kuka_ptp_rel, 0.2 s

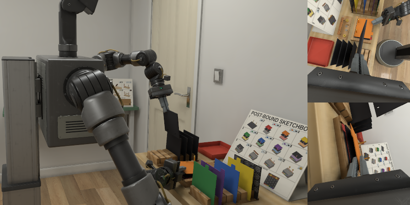R joints 21 31 -78 112 42 -24 -63, 501 -61 44, 86 48 -14, 16 0 99, 8. L joints 100 47 -89 105 -66 17 61, 550 206 246, 12 -50 -86, -99 1 -15, 3. Torso joints 737. Base. Camera -143 -1144 544, 41 89 -17, 91 -41 3

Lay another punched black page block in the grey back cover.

R: PTP_REL {A1 -1.68, A2 1.79, A3 -0.02, A4 4.04, A5 0.87, A6 -1.74, A7 -1.52}
R: GRIP(19.7)
L: PTP_REL {A1 -1.76, A2 0.13, A3 1.43, A4 9.34, A5 3.58, A6 -11.28, A7 3.86}
L: GRIP(0.0)
